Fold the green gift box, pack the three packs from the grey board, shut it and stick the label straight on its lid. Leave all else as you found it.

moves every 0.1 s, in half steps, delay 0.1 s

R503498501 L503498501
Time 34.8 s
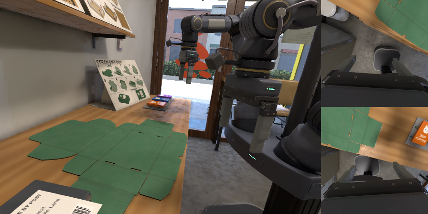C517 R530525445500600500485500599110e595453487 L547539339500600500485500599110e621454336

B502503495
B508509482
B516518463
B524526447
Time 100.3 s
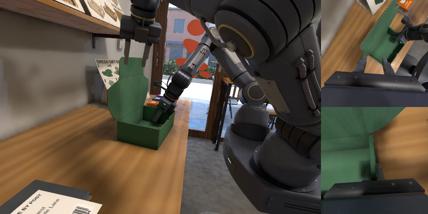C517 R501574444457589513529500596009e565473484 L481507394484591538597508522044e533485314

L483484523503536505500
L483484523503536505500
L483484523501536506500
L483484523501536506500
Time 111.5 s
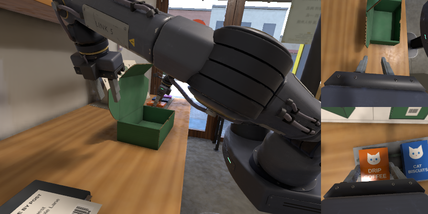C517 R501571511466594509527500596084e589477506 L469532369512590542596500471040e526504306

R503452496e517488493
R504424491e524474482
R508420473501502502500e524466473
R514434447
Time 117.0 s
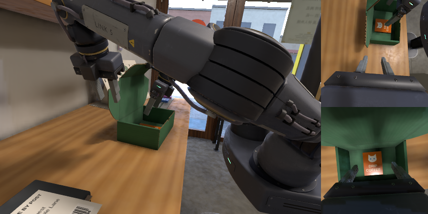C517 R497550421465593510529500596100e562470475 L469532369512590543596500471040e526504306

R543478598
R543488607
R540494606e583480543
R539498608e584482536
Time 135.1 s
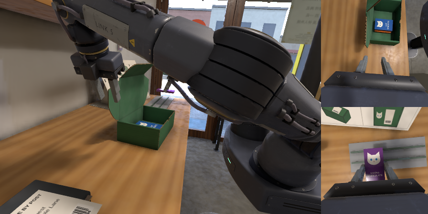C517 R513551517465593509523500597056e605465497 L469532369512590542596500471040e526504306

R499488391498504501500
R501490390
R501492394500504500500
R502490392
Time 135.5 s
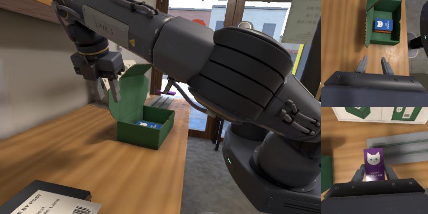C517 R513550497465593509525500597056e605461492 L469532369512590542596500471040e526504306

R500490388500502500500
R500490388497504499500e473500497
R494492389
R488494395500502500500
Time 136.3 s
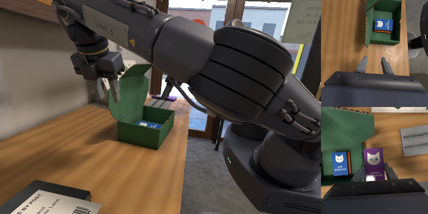C517 R509548452466593511528499596056e588462487 L469532369512590542596500472040e526504306

R464504399e407530469
R464506399e411530458
R465512400
R464520399
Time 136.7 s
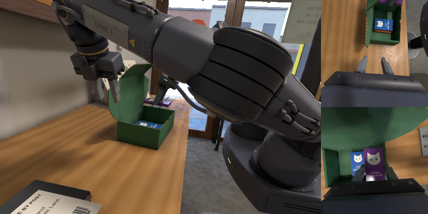C517 R500549428466593510528500596056e565469477 L469532369512590542596500472040e526504306

R474520423
R488510461
R499500494
hold
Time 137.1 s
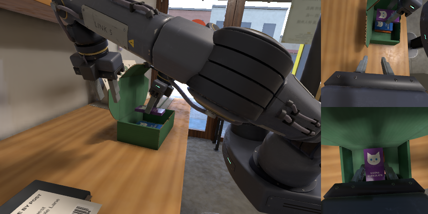C517 R495553415466593511528499596056e557472470 L468532368512590543596500472040e526504306

hold
hold
hold
R502498504
hold
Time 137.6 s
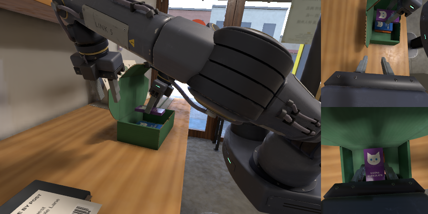C517 R495552415465593510528500596056e558472471 L469532369512590543596500472040e526504306

R502498504
hold
hold
R501522502
R501546502
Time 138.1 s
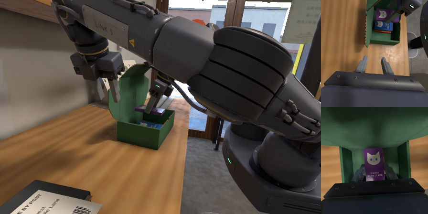C517 R495553416465593510528500596056e557472471 L469532369512590543596500471040e526504306

R499562503e471526498
R498556501e472526499
R501544502
R503528501
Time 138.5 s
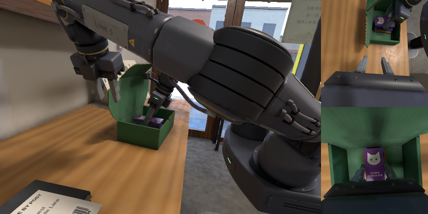C517 R494564416465593510528500596056e553476470 L469532369512590543596500471040e526504306

R503516501
R501506502
hold
hold
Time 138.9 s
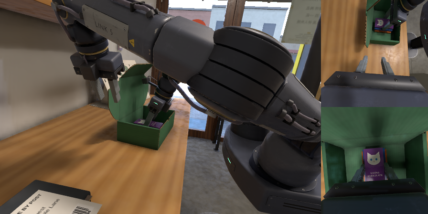C517 R494568416465593510528500596056e551477470 L469532369512590543596500471040e526504306

hold
R503498501500500500515
hold
hold
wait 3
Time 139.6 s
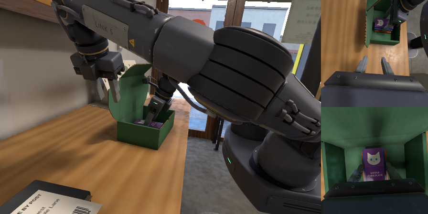C517 R494568416465593510528500596071e551477470 L469532369512590543596500472040e526504306

R503476501
R504434503
R509408511500496500500
R516416525501488497500
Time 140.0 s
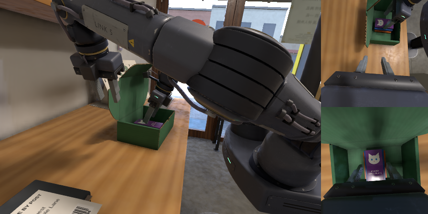C517 R495559416465593510528500596071e554475470 L469532369512590543596500471040e526504306

R524438544500480496500e549480548
R531458560501472493500e557488562
R535476572501466493500
R534480575501462493500
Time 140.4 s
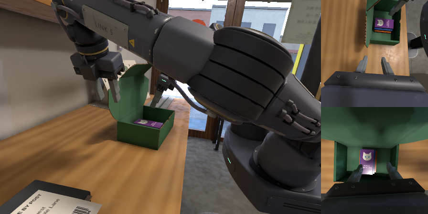C517 R500547428468595504509499600071e569469482 L469532369512590543596500471040e526504306

R530482570499462494500
R520484562500462496500
R509486554499462498500
R505486550497460499500
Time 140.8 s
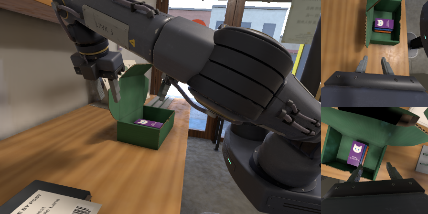C517 R505544440471595496485499599071e579468490 L469532369512590543596500471040e526504306

R504486548497462499500e527516540
R504484548498462501500
R504486548498462501500
R504486548498460501500
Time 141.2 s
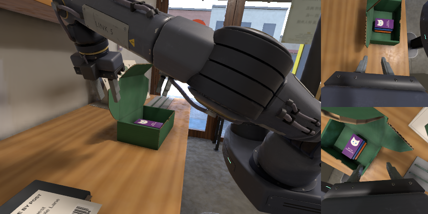C517 R505541451473595485455501589071e587471499 L469532369512590542596500471040e526504306

R504486548497460499500
R504486548497460499500
R503486546498462501500
R501486543498462501500e497536531
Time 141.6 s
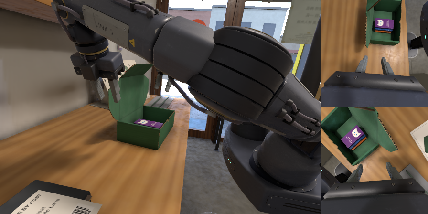C517 R505539459478595477435503576071e589475504 L469532369512590542596500472040e526504306

R492486539496462502500
R479488528494462506500
R468490516493462508500
R460490511492462511500
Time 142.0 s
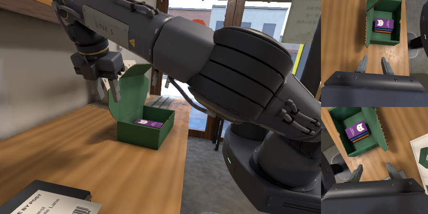C517 R502536466483593469417503555071e587482510 L469532369512590542596500472040e526504306

R454490507492464511500 L490504510
R454490507492464511500 L471514530501500502500
R464492506493472508500 L466516537502500504500
R483496502 L482508521
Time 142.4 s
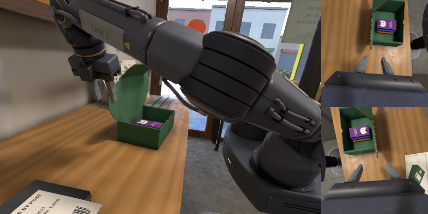C517 R492534469486590459405499530071e576492512 L464534374512590543596501471040e522505311

hold
L504498498
L502498499
R501498502500500500500
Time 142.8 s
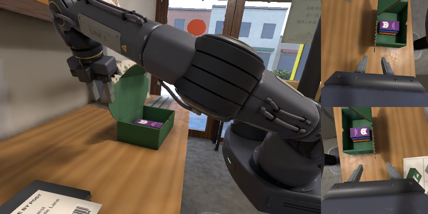C517 R491534468486590458404498529071e575493512 L463534374511590543596502472040e522505312

R500498496500500500470 L504498503
R494498473 L510498522498500501500
R487500452 L516498541
R486500450e471504484 L517500548
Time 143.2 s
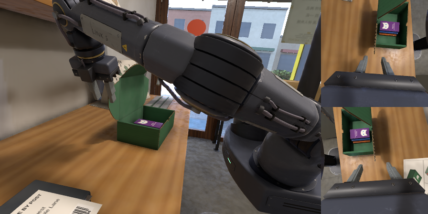C517 R490534464486590458404499528067e573492510 L465534378511590542596502472040e522505313

R489500460e475506488 L514500538
R495498475 L510498522
L505498509
hold
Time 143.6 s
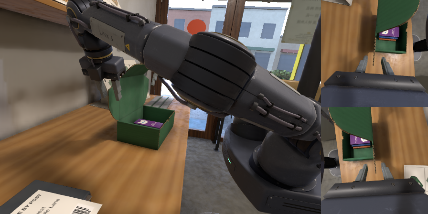C517 R488534458486590458404499529041e570493508 L466534384511590542596502472040e521504315

hold
L502498499
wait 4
R504498498 L504498498
hold
hold
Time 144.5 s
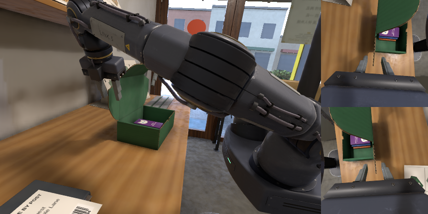C517 R488534458486590458404498529041e570493508 L466534384511590542596502472040e521504315

hold
R502498499502500499460 L503500501500500500460
hold
hold
L502498499
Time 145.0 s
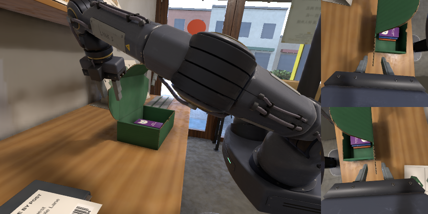C517 R488534458487590459404499528038e570493508 L466534384511590542596502472040e521504315

hold
hold
hold
hold
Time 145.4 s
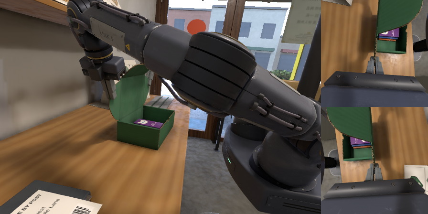C517 R488534458487590459404499529003e570493508 L466534384511590542596502472002e521504315

R505500497498508501500 L506498499500492500500
R511500496498524501500 L512498498500478500500
R517500493498536501500 L517498498500466500500e521494463
R516500491498538501500 L519500497500462500500
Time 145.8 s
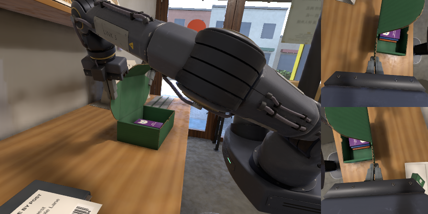C517 R490534458482590460408498538002e572491509 L467534384507590543598502481002e522503312

R516500491500538500500 L518500499502460499500
R515500490500538500500 L518500499502460499500
R515500490500540500500e528468489 L519500501500462500500
R514500488500540500500 L517500502500462500500
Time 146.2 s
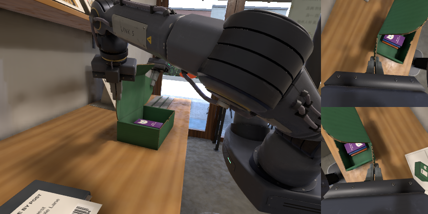C517 R493534456471589466422498562002e580484508 L471534383494589544600502510002e528500305

R512500489499538498500 L518500504499462498500
R511500487499538498500 L516498505499462498500e523474492
R511500487500538500500 L517500506500460500500e522472495
R512500484500538500500 L517500506500462500500
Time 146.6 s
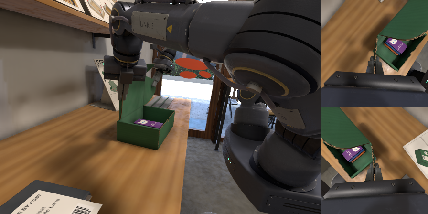C517 R495534453462589476445499584002e587474503 L474534384481589541592501540002e535493301

R510498485500538500500 L517498506500462500500
R509498484499538498500 L516498507499462498500
R501498486499538498500 L509498511499462498500
R491498487500540500500 L499498514500460500500
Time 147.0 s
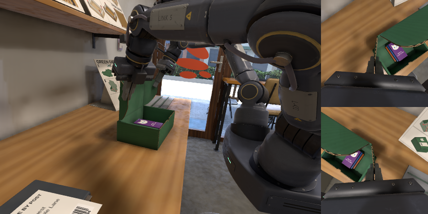C517 R496534450457589487470499595002e589468496 L477534386471589534577501563002e540485302

R483500489501538502500 L490500519501460502500e496478530
R481500490499538503500 L490500519501462502500
R481502490500538504500 L490502519502464504500
R479502491500538504500 L488502520503464505500
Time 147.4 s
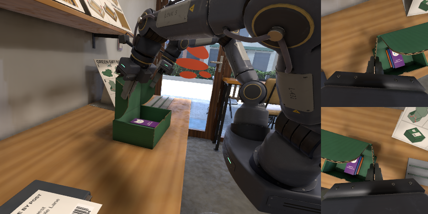C517 R492534448453589500498499600002e584465490 L475535390461589526557501582002e540480309

R478502489499538507500e463504479 L487502521503462505500
R479502491499534507500 L487502521505464504500
R482504492500532512500 L490504519507468508500
R484508491502530515500 L495508516508470514500
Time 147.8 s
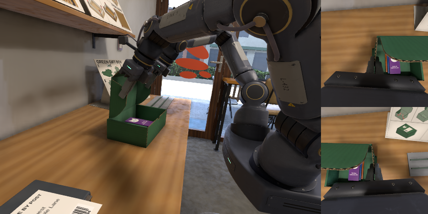C517 R488535447451586511521499598002e579465486 L472535394453587517536501593002e539477315

R489514492504524523500 L497512511510476522500
R497518495508514530500 L498518505512486530500e510488501
R502522499509506534500 L499522503512494534500e511494494
R498524501509502534500 L500522500509498534500e505498497
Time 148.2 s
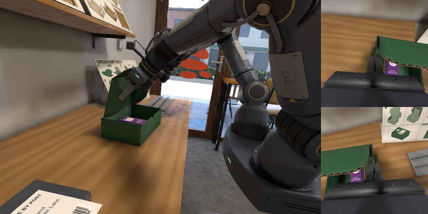C517 R486538445438575522535501594002e576464481 L471538396436575516522498597002e540474318

R495526503509500534500 L496524502508500532500
R496526505510498531500 L494524501508502530500
R494526506512496530500 L493524499507504533500
R492528507514494529500 L490526499505506534500
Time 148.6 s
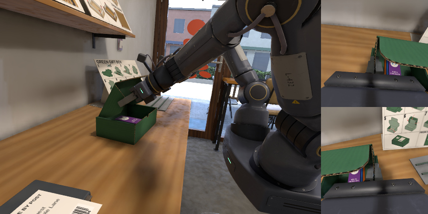C517 R485543446422557526533503594002e573464479 L470543396420557521524497597002e540475317

R494522506511494524500 L493520499505506525500
R499512503 L496510502502504512500
hold
hold
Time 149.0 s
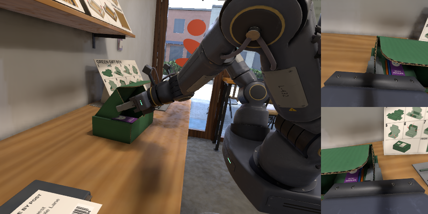C517 R484546447414543527530501595002e567468479 L468547396414544525527499596002e535481315

L503498501500500500540
L503498501500500500540
L503498501500500500540
L501498502500500500540
L501498502500500500540
L502500499500500500540
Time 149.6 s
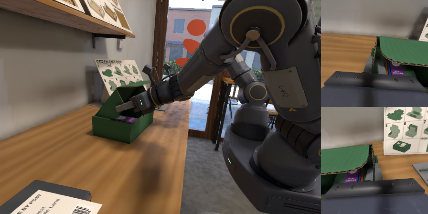C517 R484546447414544527530501595002e567468479 L468547396414544525527499596019e534481315

L502500499500500500540
L502498499500500500533
hold
hold
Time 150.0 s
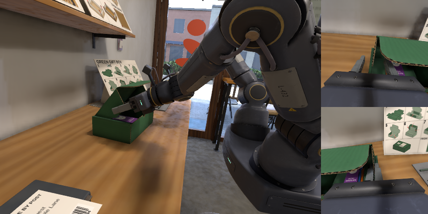C517 R484546447414544527530501595002e567468479 L468547396414544525527499596063e534481315

L508496498
L537482489
L563468474
L552462449505490493500
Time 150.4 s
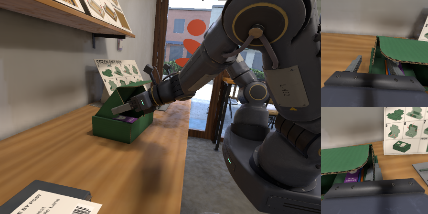C517 R484546447414543527530501595002e567468479 L473544395414544525527499596075e540477314

L521468427512480484500
L501472424516474480500
L497474433516474480500
L495472457516474480500
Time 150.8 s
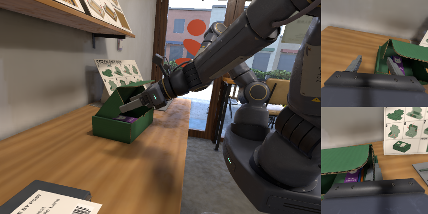C517 R484546447414543527530501595002e567469479 L477538381416551517513488598075e556467309

L491472480516474480500
L490472499518472479500
L489472506516472480500
L489472509516474480500
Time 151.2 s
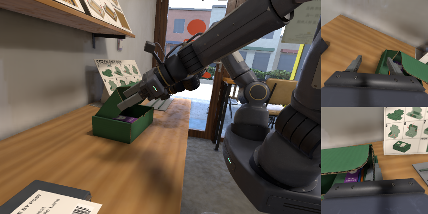C517 R484546447414543527530501595002e567468479 L475533377422562509492476597075e558464311

L490472510517474481500
L490472510517474481500
L490472510516472480500
L490472510516474480500
